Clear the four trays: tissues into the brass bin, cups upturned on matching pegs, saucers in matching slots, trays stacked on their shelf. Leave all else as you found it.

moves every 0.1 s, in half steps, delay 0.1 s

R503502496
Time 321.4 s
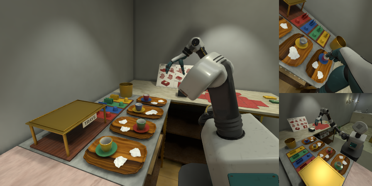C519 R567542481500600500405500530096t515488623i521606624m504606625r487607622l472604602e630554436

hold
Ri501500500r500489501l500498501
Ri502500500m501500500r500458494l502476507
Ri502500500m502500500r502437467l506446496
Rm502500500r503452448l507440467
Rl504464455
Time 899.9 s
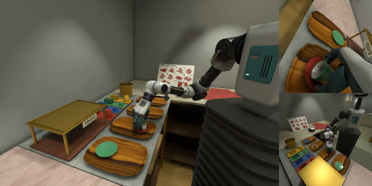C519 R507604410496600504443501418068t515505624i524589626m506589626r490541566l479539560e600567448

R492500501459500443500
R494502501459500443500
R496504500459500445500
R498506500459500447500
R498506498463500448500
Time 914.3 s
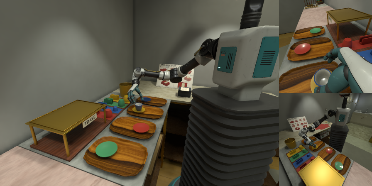C519 R502592469545572447425498434076t515501624i524592625m506593626r490540566l479539559e579551502

hold
hold
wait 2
R506498499
R506508501
R504528501
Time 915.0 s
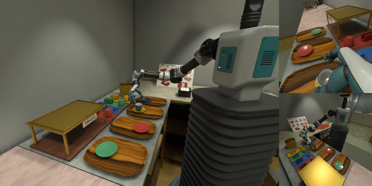C519 R503592468548568445424500435076t515501624i524592625m506593626r490540566l479539559e579552502

R504542501
R504548500
R504540500
R504528498
R506514499
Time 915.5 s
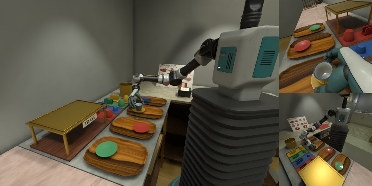C519 R503602469548568444424500435076t515501624i524592625m506593626r490540566l479539559e577556497

hold
R506500499
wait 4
R504500500
hold
hold
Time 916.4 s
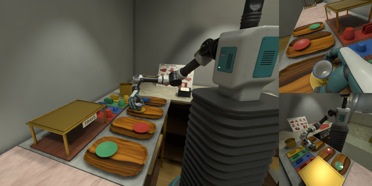C519 R503604469548568445424500435076t515501624i524592625m506593626r490540566l479539559e577557496

hold
R504498500t500512500i500488500m500489500
R504500500
Rt500511500i500489500m500488500
Rt500510500i500494500m500489500
Rt500508500i500495500m500494500
